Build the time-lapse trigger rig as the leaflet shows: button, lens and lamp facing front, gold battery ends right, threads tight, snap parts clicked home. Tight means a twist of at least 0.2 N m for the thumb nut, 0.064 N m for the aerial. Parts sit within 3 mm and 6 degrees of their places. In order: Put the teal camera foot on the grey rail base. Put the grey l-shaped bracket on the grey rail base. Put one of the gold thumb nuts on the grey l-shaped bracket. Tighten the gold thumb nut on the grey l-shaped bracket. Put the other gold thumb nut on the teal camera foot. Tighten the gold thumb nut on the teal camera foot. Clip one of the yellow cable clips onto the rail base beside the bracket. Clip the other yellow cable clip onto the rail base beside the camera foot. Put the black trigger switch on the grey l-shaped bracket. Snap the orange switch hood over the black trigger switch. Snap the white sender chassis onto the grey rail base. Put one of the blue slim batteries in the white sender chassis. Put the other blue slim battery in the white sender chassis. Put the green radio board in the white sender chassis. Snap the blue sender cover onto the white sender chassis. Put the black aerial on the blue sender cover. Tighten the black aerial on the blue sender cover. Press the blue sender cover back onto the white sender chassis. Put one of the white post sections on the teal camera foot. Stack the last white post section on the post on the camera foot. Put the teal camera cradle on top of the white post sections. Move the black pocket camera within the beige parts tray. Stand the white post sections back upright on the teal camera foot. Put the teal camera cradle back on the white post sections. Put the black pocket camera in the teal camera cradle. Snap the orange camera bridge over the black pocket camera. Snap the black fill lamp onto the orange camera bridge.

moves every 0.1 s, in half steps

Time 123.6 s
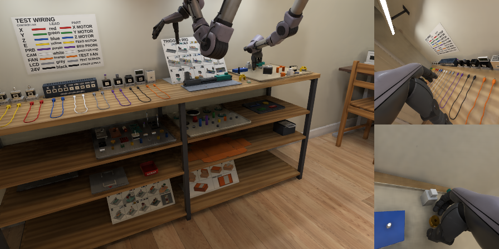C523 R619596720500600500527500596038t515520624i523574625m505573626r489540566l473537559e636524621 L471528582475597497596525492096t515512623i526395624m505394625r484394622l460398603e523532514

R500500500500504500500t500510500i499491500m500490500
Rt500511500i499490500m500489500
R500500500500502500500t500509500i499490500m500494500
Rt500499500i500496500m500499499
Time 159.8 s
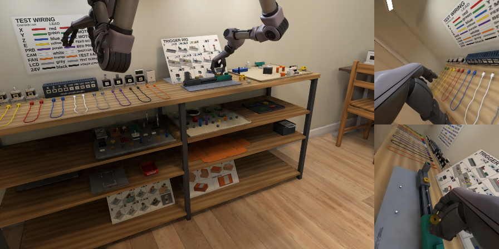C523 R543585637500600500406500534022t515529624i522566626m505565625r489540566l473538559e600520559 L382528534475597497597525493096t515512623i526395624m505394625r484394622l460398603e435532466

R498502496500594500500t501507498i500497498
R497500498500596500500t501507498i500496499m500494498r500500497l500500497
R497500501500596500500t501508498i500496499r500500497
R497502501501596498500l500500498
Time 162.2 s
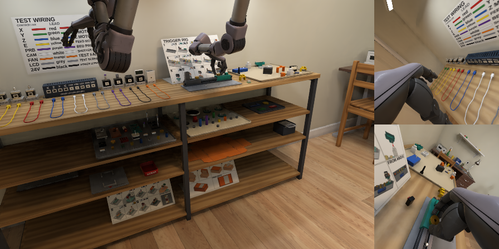C523 R543584637500600500597500523022t514528624i522565625m505565625r488542556l472539551e550534554 L382528534475597496597525493096t515512623i526395624m505394625r484394622l460398603e435532466

R499498497500402500500t500497500i500503500m500502500
R500502496502394501500t500496500m500504500
R501500498502390501500t500497500
R501500498502392501500t500498500i500501500m500503500r500499503l500499503
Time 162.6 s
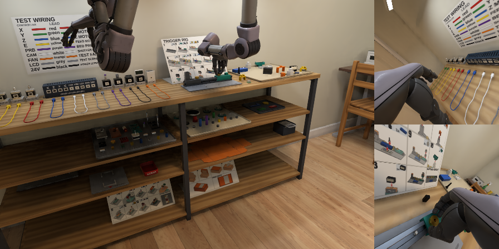C523 R542584637500600500551500586029t514525624i522568625m505569625r488542556l472539551e566537542 L382528534475597496597525493096t515512623i526395624m505394625r484394622l460398603e435532466

R502500497501392503500t501499500i500502500r500498506l500499505
R502500497499394502500r500498508l500500506
R503500499499392502500l500499505
R503500499501390503500t500499500r500500504
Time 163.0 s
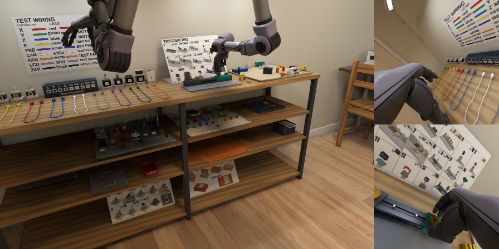C523 R543584637501600500484500599031t515524624i523570625m505570625r489540563l473538557e587532541 L382528534475597496597525493096t515512623i526395624m505394625r484394622l460398603e435532466

R503500499501390503500l500499502
R503500499499392502500l500500501
R503502502498394503500r500500501
R503504502498394503500
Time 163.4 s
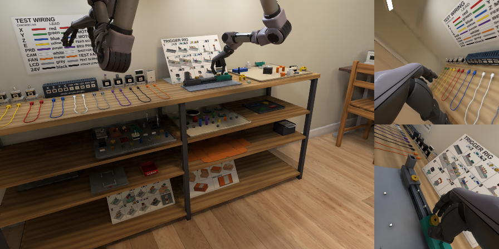C523 R543585636501600501412501548032t515523624i523570625m505570625r489540566l473537559e601522555 L382528534475597496597525493096t515512623i526395624m505394625r484394622l460398603e435532466

R501502503498400503500
R497500501498436503500
hold
hold
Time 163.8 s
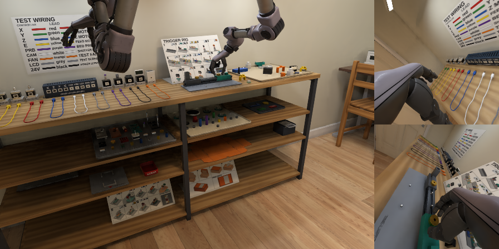C523 R543585637499600501400499502032t515523624i523570625m505570625r489540566l473537559e596519565 L382528534475597496597525493096t515512623i526395624m505394625r484394622l460398603e435532466

hold
R502500501498504499500t500501500m500498500
R502500501498506499500t500505500i500497500m500495500
R501500498500510500500m500495500
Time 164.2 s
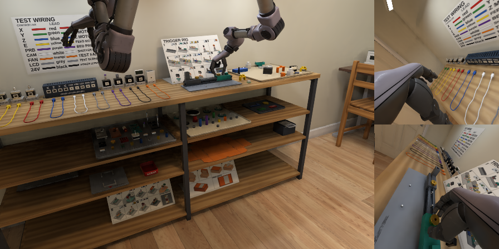C523 R543585637500600500400500505029t515524624i522569625m505568625r489540566l473537559e596519565 L382528534475597496597525493096t515512623i526395624m505394625r484394622l460398603e435532466

R500500500500516500500t500504500m500495500
R500500500500526500500t500504500i500497500
R500502500500538500500m500499500
R499502497500560500500t500499500i500497500
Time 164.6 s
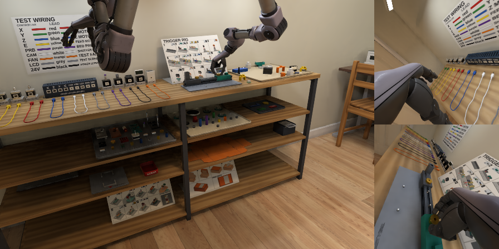C523 R543585637500600500403500523022t515529624i522566625m505565626r489540566l473537559e599520561 L382528534475597496597525493096t515512623i526395624m505394625r484394622l460398603e435532466

R499502497500582500500t500501499i500501500m500498499
R497502498500594500500t501505499i500499500m500496499r500500499l500500499
R498500499500596500500t501510498i500497499m500494498r500500497l500500497
R498500499501596498500t501511498i500495499m500493498
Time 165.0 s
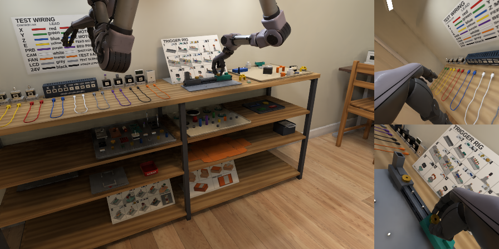C523 R543585637500600499436501577020t515530624i522566625m505565626r489540565l473537558e597526548 L382528534475597496597525493096t515512623i526395624m505394625r484394622l460398603e435532466

R497500501501596498500r500500497l500500497
R497500501501598498500r500500497l500500498
R497500501501596498500t501510497l500500498
R497502501501596498500r500500497l500500498
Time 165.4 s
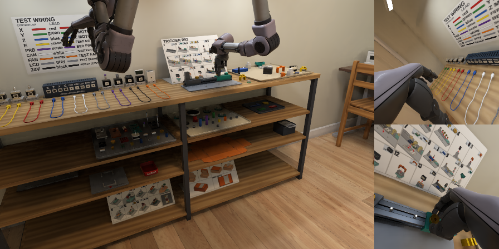C523 R543585637499600499501501600019t515530624i522565625m505564626r489540561l473537555e581534539 L382528534475597496597525493096t515512623i526395624m505394625r484394622l460398603e435532466

R498502503499598497500
R498500503499598497500r500501497l500501498
R498500503499596497500
R499500502499598497500
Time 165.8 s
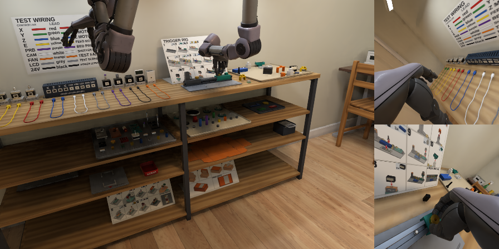C523 R543585637499600500565501576019t514530624i522565625m505563626r488541558l473538553e562537543 L382528534475597496596525493096t515512623i526395624m505394625r484394622l460398603e435532466

R498500503498598499500t502511497r500501498l500501499
R498500503498598499500
R499500502497590498500
R499500502497558498500r500501499l500501499
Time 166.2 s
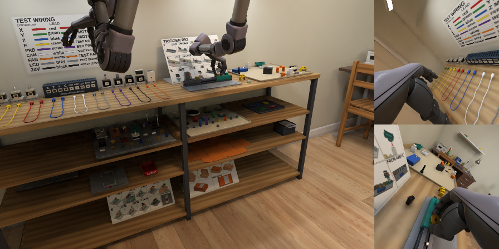C523 R543585637499600501599501516019t514530624i522565625m505564626r488542556l472539552e549533557 L382528534475597496596525493096t515512623i526395624m505394625r484394622l460398603e435532466

R499500502498522499500
hold
hold
R499498502498494499500t502508498i500498499m500495498
